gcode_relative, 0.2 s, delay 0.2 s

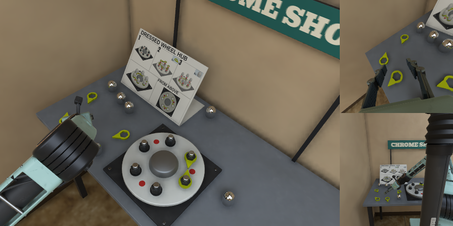R 507 346 94, 30 67 -68, 91 -41 0, 69. Base. Camera 236 -403 951, 50 45 -74, 71 -70 6

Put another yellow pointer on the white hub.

G91 G1 X-10.7 Y28.2 Z-12.4 A0.0 B0.0 C4.1 S68.0
